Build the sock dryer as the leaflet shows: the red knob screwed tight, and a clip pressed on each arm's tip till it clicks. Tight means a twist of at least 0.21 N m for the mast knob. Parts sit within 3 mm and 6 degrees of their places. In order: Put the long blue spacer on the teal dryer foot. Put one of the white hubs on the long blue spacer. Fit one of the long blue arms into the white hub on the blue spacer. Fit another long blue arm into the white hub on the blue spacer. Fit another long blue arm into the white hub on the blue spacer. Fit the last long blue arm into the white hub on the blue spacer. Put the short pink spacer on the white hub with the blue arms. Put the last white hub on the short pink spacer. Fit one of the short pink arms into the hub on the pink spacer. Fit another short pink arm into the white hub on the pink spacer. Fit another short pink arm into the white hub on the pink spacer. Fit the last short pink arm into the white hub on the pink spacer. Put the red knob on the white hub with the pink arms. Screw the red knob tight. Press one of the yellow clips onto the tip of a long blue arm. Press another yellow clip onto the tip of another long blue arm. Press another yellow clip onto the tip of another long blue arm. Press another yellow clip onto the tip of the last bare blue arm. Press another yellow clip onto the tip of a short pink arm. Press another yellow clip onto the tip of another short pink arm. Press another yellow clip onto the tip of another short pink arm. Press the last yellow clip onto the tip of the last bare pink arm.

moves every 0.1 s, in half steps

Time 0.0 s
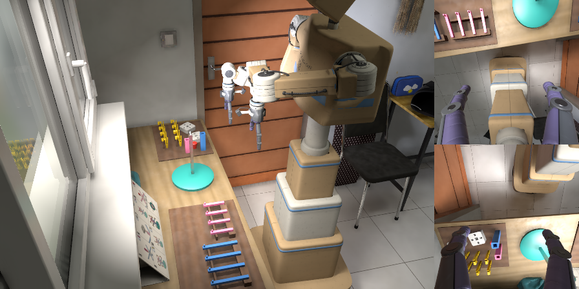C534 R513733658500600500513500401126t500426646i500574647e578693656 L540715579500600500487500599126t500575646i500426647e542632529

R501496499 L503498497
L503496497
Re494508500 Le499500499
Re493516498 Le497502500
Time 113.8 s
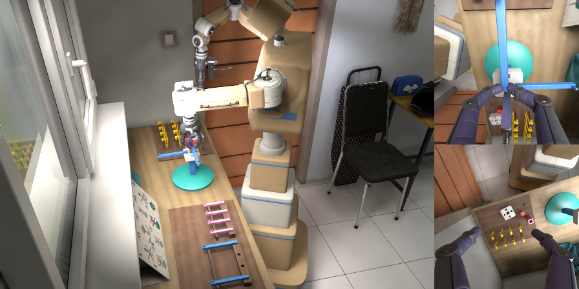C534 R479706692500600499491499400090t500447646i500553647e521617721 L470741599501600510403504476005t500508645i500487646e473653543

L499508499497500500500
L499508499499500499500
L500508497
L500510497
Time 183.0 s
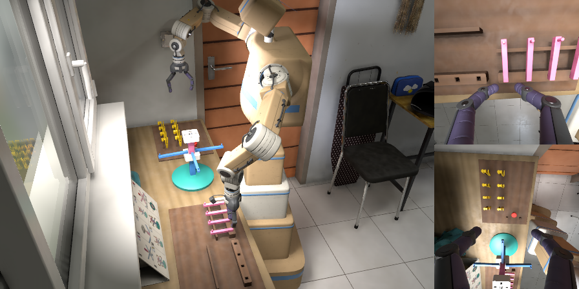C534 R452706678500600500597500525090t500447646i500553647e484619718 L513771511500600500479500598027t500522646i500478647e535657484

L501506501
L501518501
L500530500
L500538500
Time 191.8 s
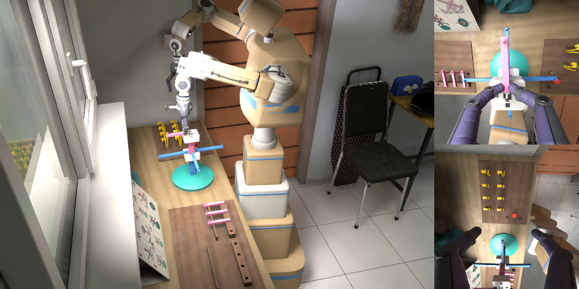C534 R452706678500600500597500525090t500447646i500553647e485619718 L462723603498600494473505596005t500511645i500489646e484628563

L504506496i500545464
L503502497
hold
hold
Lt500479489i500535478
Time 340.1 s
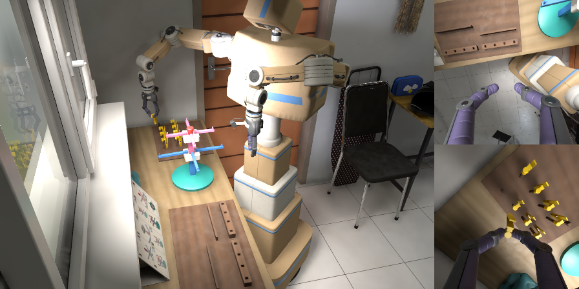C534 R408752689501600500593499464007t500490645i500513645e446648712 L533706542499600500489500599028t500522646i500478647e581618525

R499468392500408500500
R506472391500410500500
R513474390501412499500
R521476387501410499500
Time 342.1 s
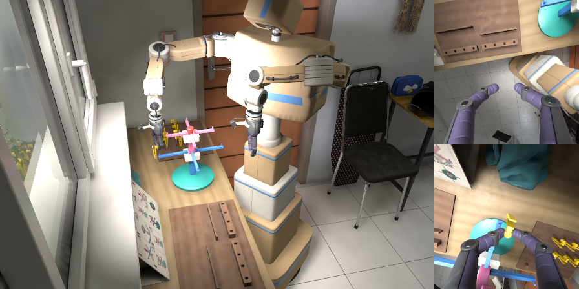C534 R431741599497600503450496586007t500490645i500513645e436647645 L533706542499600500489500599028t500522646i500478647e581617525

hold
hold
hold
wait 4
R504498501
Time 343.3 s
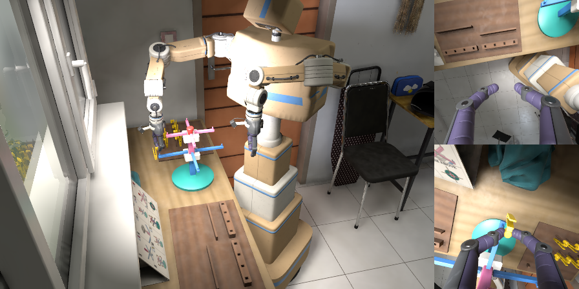C534 R431742597497600502450497586007t500490645i500513645e436648644 L533706542499600500489500599028t500522646i500478647e581617525

R506502492497500500500
R507502493
R507502493
R506504494499500501500
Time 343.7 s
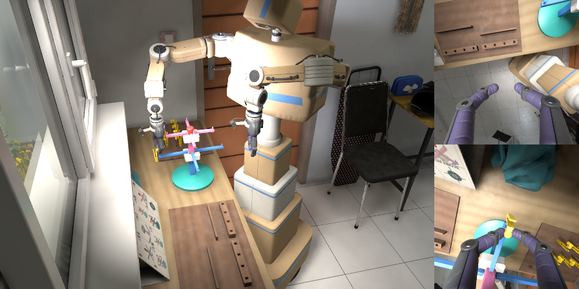C534 R432743595497600500450498586007t500490645i500513645e437649643 L533706542499600500489500599028t500522646i500478647e581617525

R504506499
R503508500
R503508500
R504508501
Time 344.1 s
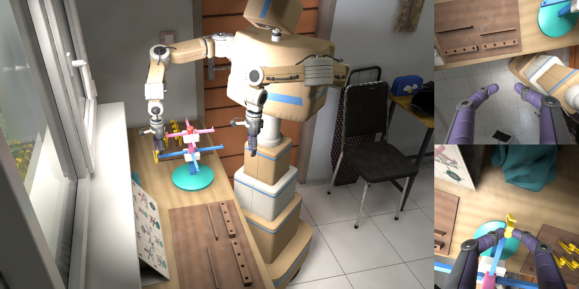C534 R432746595497600500450498587007t500490645i500513645e437650642 L533706542499600500489500599028t500522646i500478647e581617525

R504508501
R501508501
R501508501
R504508501
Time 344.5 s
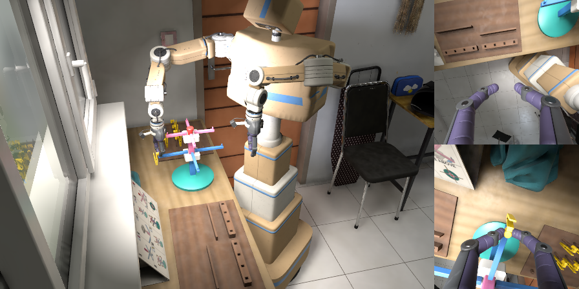C534 R432748595497600500450498586007t500490645i500513645e437652642 L533706542499600500489500599028t500522646i500478647e581617525

R504508501
R504506501
R504502501t500528483i500457469
hold
hold
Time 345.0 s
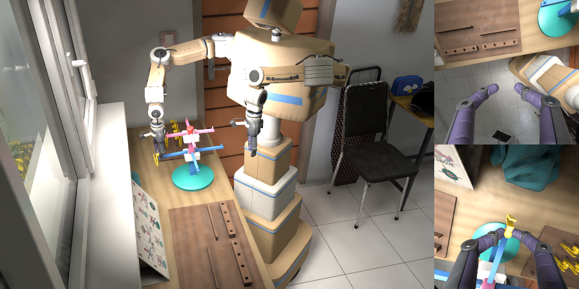C534 R432749595497600500450498586007t500490645i500514645e438652641 L533706542499600500489500599028t500522646i500478647e581617525

Rt500517492i500473486
R504496501t500502499i500497499
Rt500498500i500502500
Rt500496500i500503500
Rt500489500i500508500
R501492501t500488500i500509500
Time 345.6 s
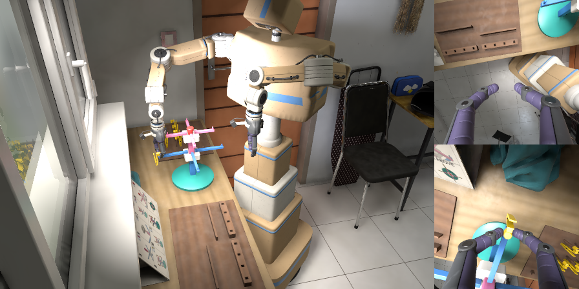C534 R432749595497600500450498586017t500485645i500518646e438652641 L533706542499600500489500599028t500522646i500478647e581617525

R503476500t500492501i500505501
R504460504500504500500
R504450518500522500500
R500448534500542500500e488468531
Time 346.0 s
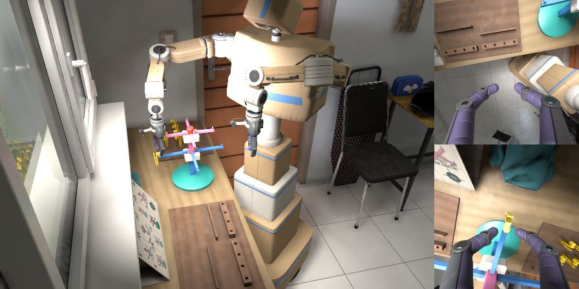C534 R432743596497600500456499590030t500477646i500523647e436649644 L533706542499600500489500599028t500522646i500478647e581617525

R496458554500566500500e484466541
R493468571501584499500e485470554
R492480583500596497500e484484569
R490490585500596497500
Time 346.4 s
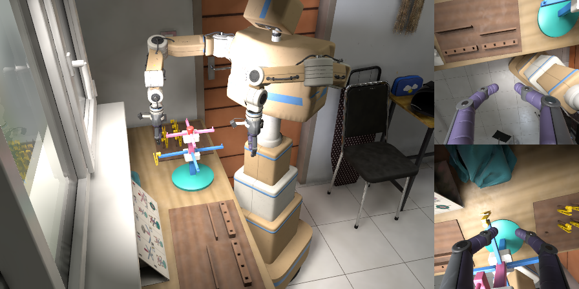C534 R431736610498600501510499600030t500477646i500523647e433643657 L533706542499600500489500599028t500522646i500478647e581617525

R489498589500596500500
R486506592500596500500
R486512595500598500500
R485520596501596499500
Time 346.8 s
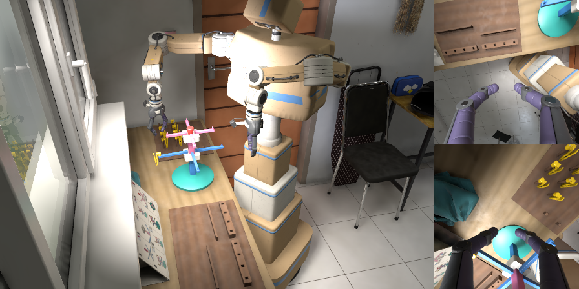C534 R428738629499600501571500570030t500477646i500523647e432646676 L533706542499600500489500599028t500522646i500478647e581617525

R483526600499596499500
R482530602500596500500
R483536600500594500500
R483540600500594500500
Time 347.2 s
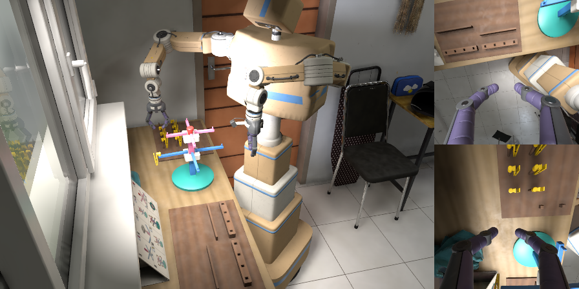C534 R424745650501600501600499507030t500477646i500523647e436649693 L533706542499600500489500599028t500522646i500478647e581617525

R483542600499594501500
R485544599499596501500
R486544597500596503500
R487542596501596501500
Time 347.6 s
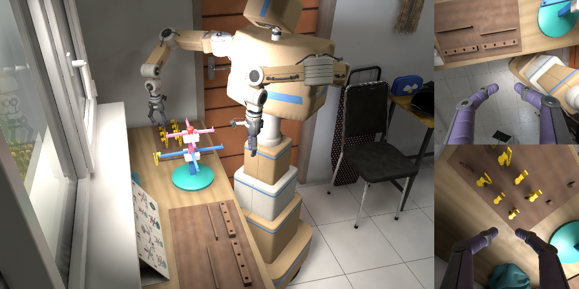C534 R420755670501600500582499442030t500477646i500523647e442650705 L533706542499600500489500599028t500522646i500478647e581617525

R489540595499596501500
R490538590499594501500
R493534582500588503500
R495526566500574503500
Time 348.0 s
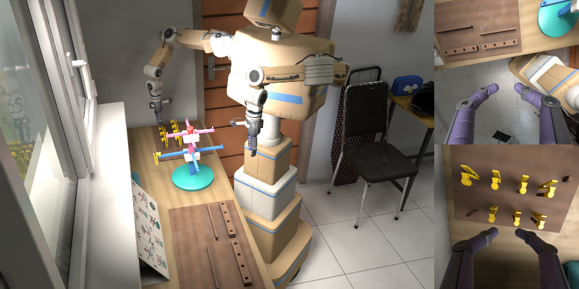C534 R418764689501600500528500404030t500477646i500523647e445650710 L533706542499600500489500599028t500522646i500478647e581617525

R497516548500554503500
R500510534500536500500
R501502516500518500500
hold
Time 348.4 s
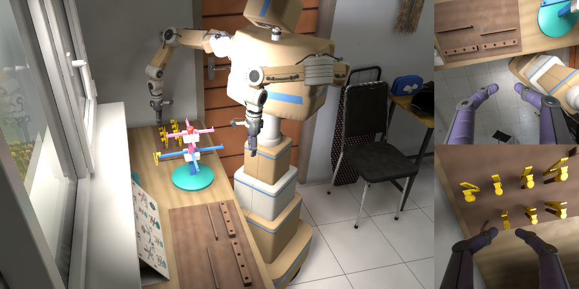C534 R417767696500600500499500400030t500477646i500523647e445650711 L533706542499600500489500599028t500522646i500478647e581617525

hold
hold
hold
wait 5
R503506500
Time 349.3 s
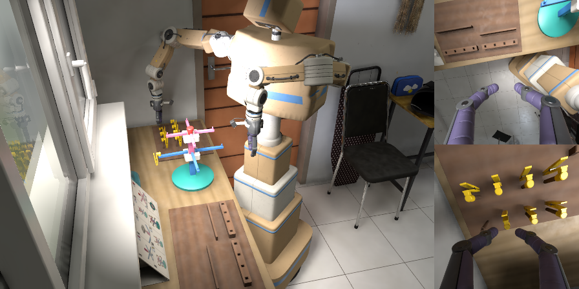C534 R417767696500600500499500400030t500477646i500523647e445650711 L533706542499600500489500599028t500522646i500478647e581617525

R503516500
R501526499
R500530500
R501528499
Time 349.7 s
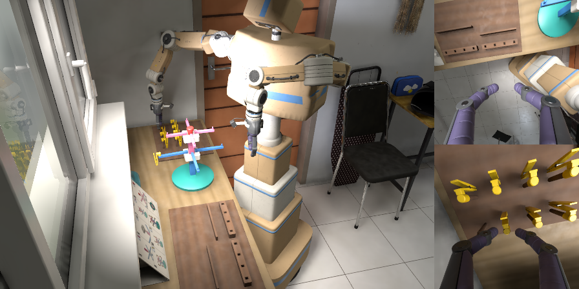C534 R417773696501600500499500400030t500477646i500523647e443653707 L533706542499600500489500599028t500522646i500478647e581617525

R503520500
R503508500
hold
hold
Rt500505500i500495500
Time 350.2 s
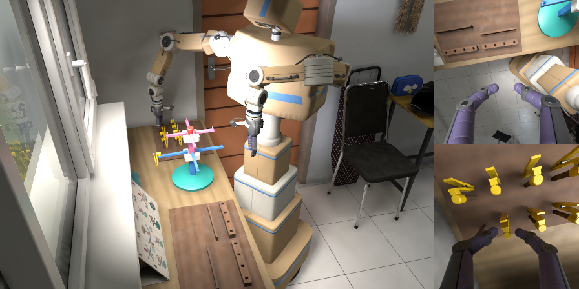C534 R417775696500600500499500400030t500477646i500523647e443655705 L533706542499600500489500599028t500522646i500478647e581617525

hold
Rt500505500i500495500
Rt500505500i500495500
Rt500505500i500495500
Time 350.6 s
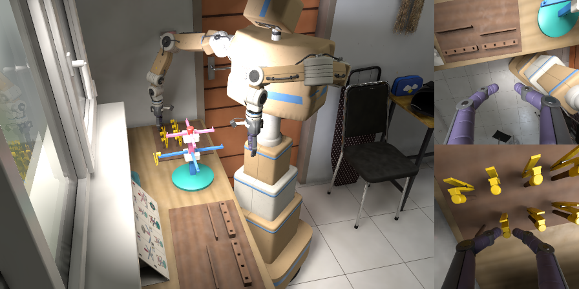C534 R417775696500600500499500400018t500483646i500517647e443655705 L533706542499600500489500599028t500522646i500478647e581617525

Rt500505500i500495500
Rt500505500i500494500
Rt500501500i500499500
Rt500512494i500481491
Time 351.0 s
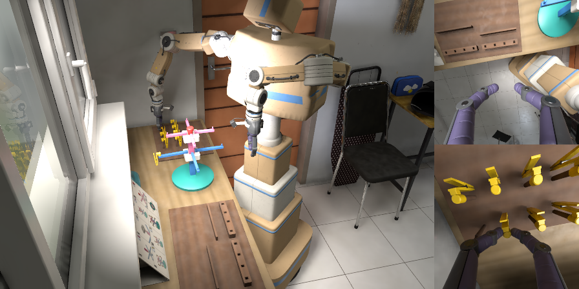C534 R417775696500600500499500400011t500487647i500514648e443655705 L533706542499600500489500599028t500522646i500478647e581617525

Rt500524486i500465478
Rt500531480i500456467
hold
R503494500
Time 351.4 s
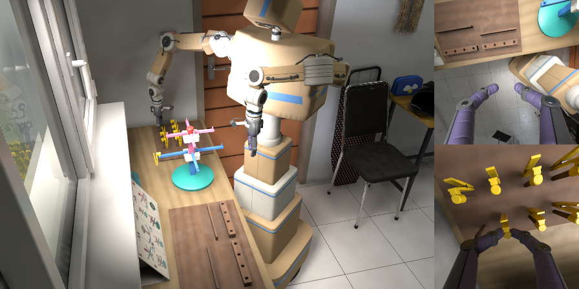C534 R417775696500600500499500400007t500489645i500512646e443655705 L533706542499600500489500599028t500522646i500478647e581617525

R503480500t500529482
R503466500i500456468
R503456500
R503448500
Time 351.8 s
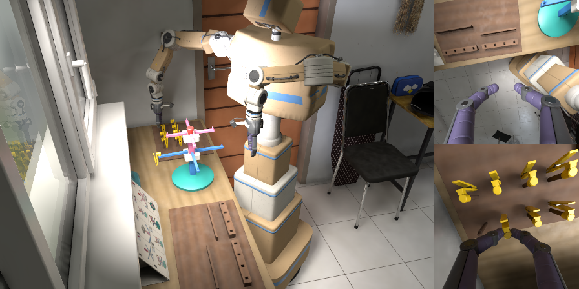C534 R417770696500600500499500400006t500490645i500513646e444652709 L533706542499600500489500599028t500522646i500478647e581617525

R503446494500494500500
R500448486500486500500
R498448460500462500500
R495446435501440499500
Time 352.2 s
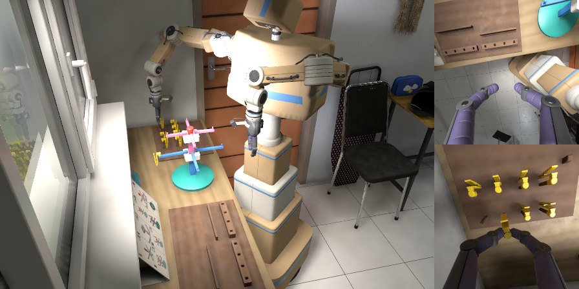C534 R416759692499600500512500401006t500490645i500513646e447647713 L533706542499600500489500599028t500522646i500478647e581617525

R495448415501422499500
R497448405501412499500
R500450400501406499500
R503452400501406499500
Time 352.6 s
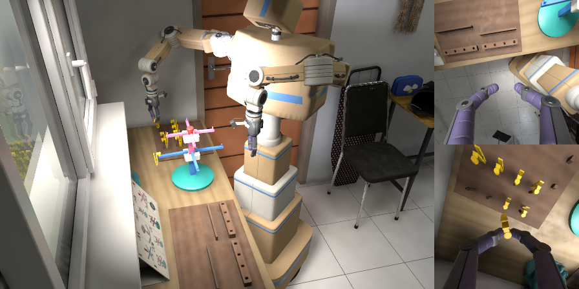C534 R415749673500600500567500425006t500490645i500512646e443648708 L533706542499600500489500599028t500522646i500478647e581617525

R504454398501408499500
R507456398501408499500e466502430
R510460398501410499500
R513458396500408500500
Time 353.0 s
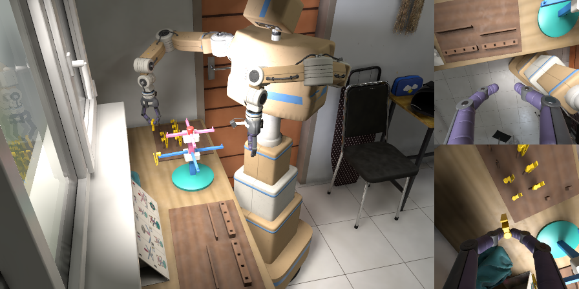C534 R415740652500600501599500483006t500490645i500512646e437649695 L533706542499600500489500599028t500522646i500478647e581617525

R518462396501408499500
R520464394501406499500e477472399
R524468396503408500500e486452394
R525466394501408501500e494450391
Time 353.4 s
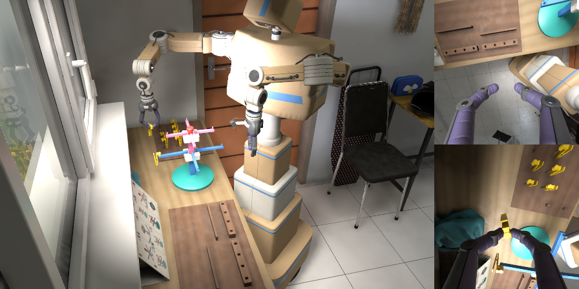C534 R418733630500600502588499548006t500490645i500512646e432643675 L533706542499600500489500599028t500522646i500478647e581617525

R530468396500408500500e503464397
R534470394500408500500
R540476394500408500500
R545480395500408500500
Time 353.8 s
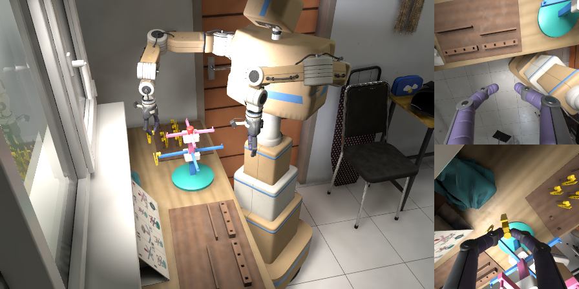C534 R424728608498600502540499592006t500490645i500512646e434637655 L533706542499600500489500599028t500522646i500478647e581617525

R552482390500406500500
R558486396499408501500
R566490396499408501500
R573496401499412501500
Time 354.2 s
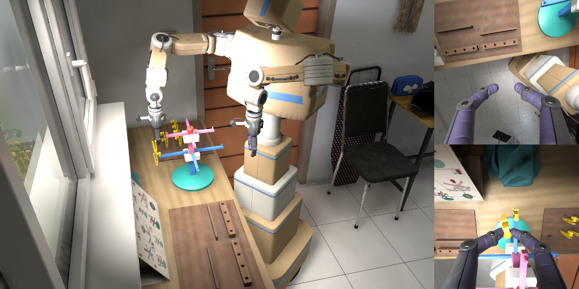C534 R435726585497600501473498596006t500490645i500512646e442634634 L533706542499600500489500599028t500522646i500478647e581617525

R582504409501414501500
R590512418500418500500
R601518429499420501500
R604526446499426501500
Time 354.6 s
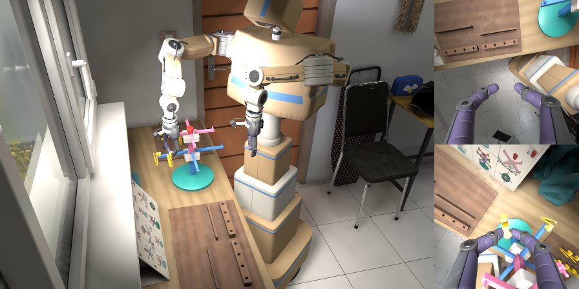C534 R453728567496600500423497564006t500490645i500512646e455635617 L533706541499600500489500599028t500522646i500478647e581617525

R609536469499430501500
R609542492499434499500
R595542517499440499500
R573536535500450500500
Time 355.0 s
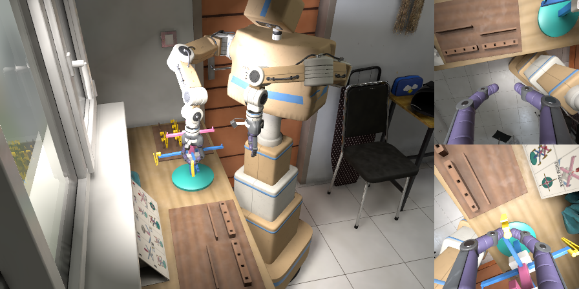C534 R475737563497600498402497520006t500490645i500512646e463638609 L533706541499600500489500599028t500522646i500478647e581617525

R549524539500462500500
R529514533499474499500
R514506520499486499500
hold
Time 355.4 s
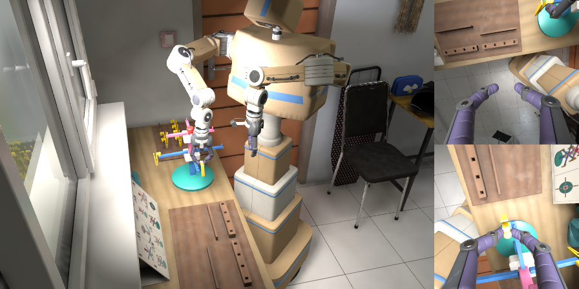C534 R482741569497600497400497500006t500490645i500512646e462639610 L533706541499600500489500599028t500522646i500478647e581617525

R500498503
hold
hold
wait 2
R501498504
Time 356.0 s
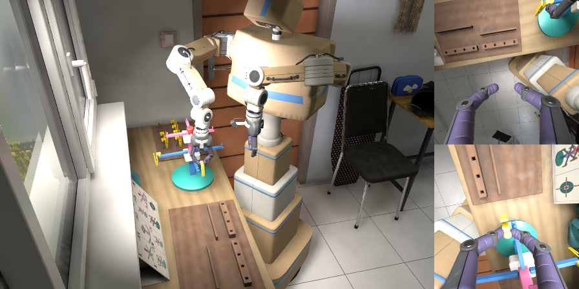C534 R482741569497600497400497500006t500490645i500512646e462639610 L533706541499600500489500599028t500522646i500478647e581617525

hold
R500498503t500528483i500456467
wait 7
R500498503
R496500501
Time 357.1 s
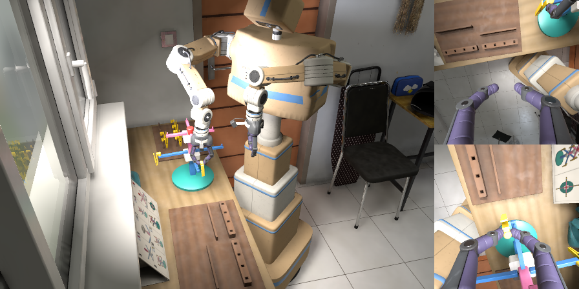C534 R482742569497600497400497500006t500490645i500512646e462640610 L533706541499600500489500599028t500522646i500478647e581617525

R493502501500500503500
R492502500
R492502500497500503500
R492502500
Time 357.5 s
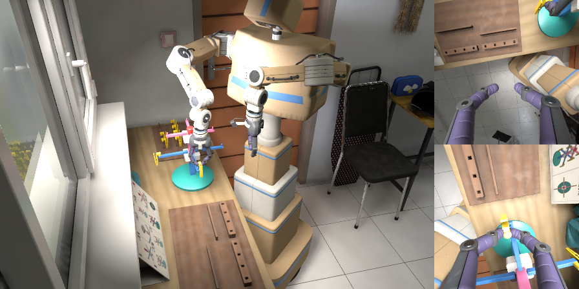C534 R480743569496600496400496500006t500490645i500512646e462640610 L533706541499600500489500599028t500522646i500478647e581617525

R492502500497500503500
R493504501
R496506501
R497506503
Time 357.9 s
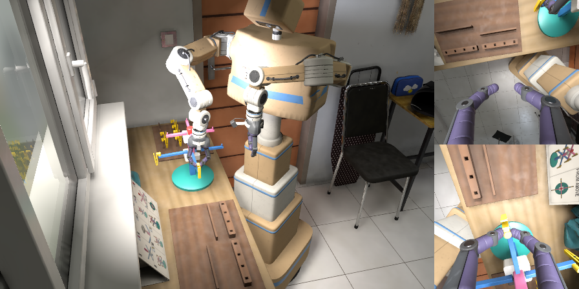C534 R478744568495600495400495500006t500490645i500512646e462641610 L533706541499600500489500599028t500522646i500478647e581617525

R500508503
R500508503
R501508501
R501508501
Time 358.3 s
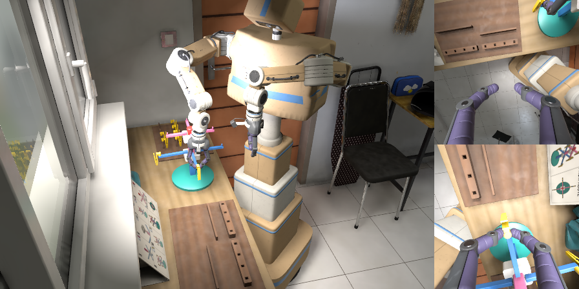C534 R478746568495600495400495500006t500490645i500512646e462642610 L533706541499600500489500599028t500522646i500478647e581617525

R503510503
R501510504
R500508503
R500508503
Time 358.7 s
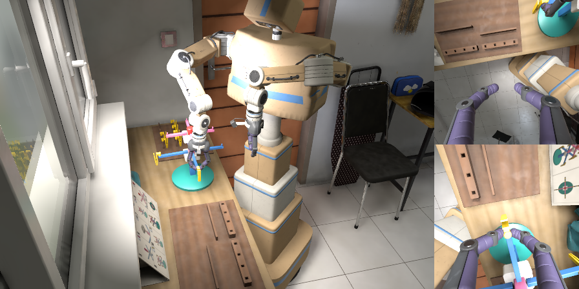C534 R478748568495600495400495500006t500490645i500512646e462644610 L533706541499600500489500599028t500522646i500478647e581617525

R500508503
hold
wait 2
Rt500516492i500472485
R501498504t500502499i500497499
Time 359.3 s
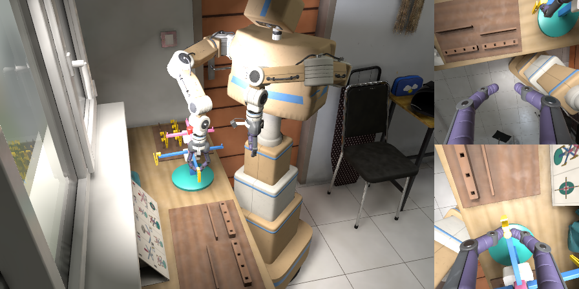C534 R478750568495600495400495500007t500489645i500512646e462645610 L533706541499600500489500599028t500522646i500478647e581617525

Rt500498500i500502500
R501496504t500497500i500504500
Rt500491500i500508500
R501494504t500489500i500509500
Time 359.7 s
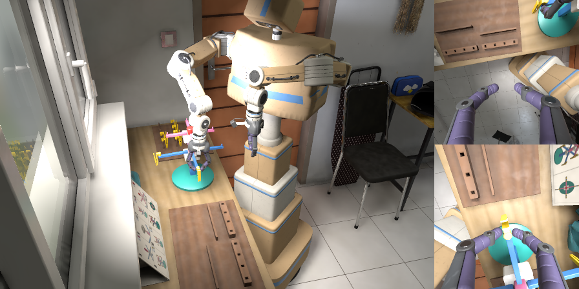C534 R478749569495600495400495500020t500482645i500518646e462645610 L533706541499600500489500599028t500522646i500478647e581617525

R501482504t500492501i500507500
R503464503t500497501i500503500
R507446502
R517432503501500499500
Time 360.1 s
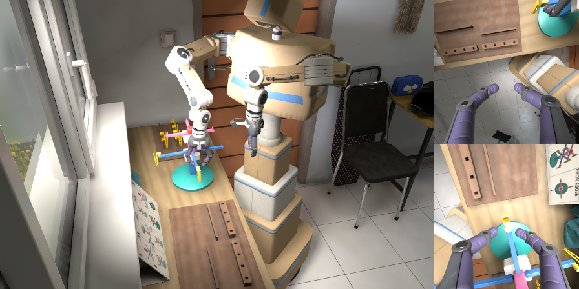C534 R479741569495600495400495500030t500477646i500523646e461640610 L533706541499600500489500599028t500522646i500478647e581617525

R531416506504500499500
R544406513507500496500
R550412535506500494500
R552424559506500494500
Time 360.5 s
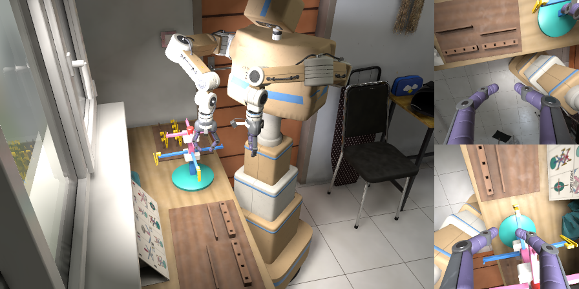C534 R488724573498600497400498500030t500477646i500523646e462629612 L533706541499600500489500599028t500522646i500478647e581617525

R539450574506500494500
R527472574
R516486562
R509494544
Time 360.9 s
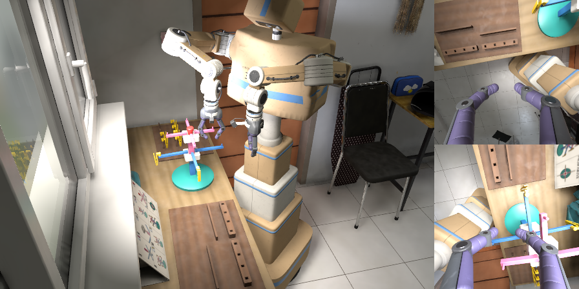C534 R493718587499600499400499500030t500477646i500523646e458623617 L533706542499600500489500599028t500522646i500478647e581617525

R505498523
hold
hold
hold
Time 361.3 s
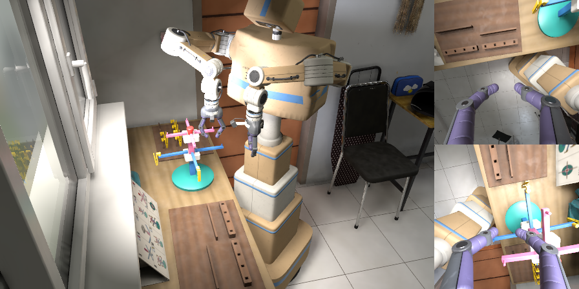C534 R493718588500600500400500500030t500477646i500523646e457623618 L533706541499600500489500599028t500522646i500478647e581617525

hold
B499501500
B492505501
B480513501
B470520502
